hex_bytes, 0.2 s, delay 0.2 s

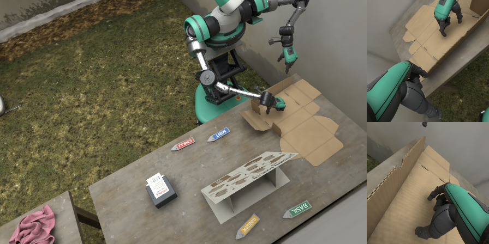R 388 1252 835, 1 100 -1, 89 0 45, 46, tips 15 4 124, 15 87 125, 7 43 74, -10 40 66, -21 39 59. L 476 1158 1087, -6 99 14, -35 -15 92, 60, tips 14 6 125, 15 -95 127, 6 -44 74, -10 -40 67, -21 -39 60. Base. Camera 2049, -11 84 53, 99 13 0

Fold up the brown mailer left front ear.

8008008008008008007FF8008008008038108068008008008008008008008008007D276C8FB7EA7FC7DB600800800800800800800800800800800800800800800800800800800
